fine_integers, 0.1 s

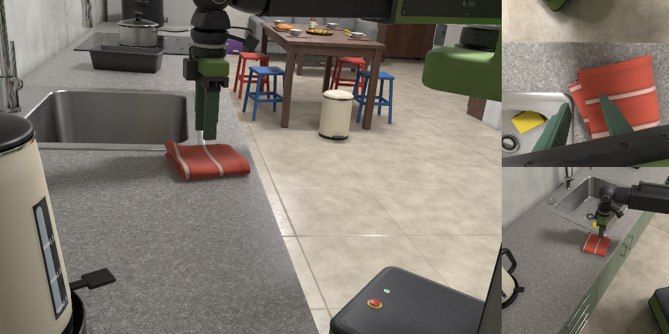R 369 718 967, 3 -2 -100, -86 51 -4, 45. Camera -272 1434 1261, 55 -75 -36, -79 -61 6
36949,71775,96726,-15382,27182,-540,4549

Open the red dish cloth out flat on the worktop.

36934,71782,95812,-15380,27180,-546,4549
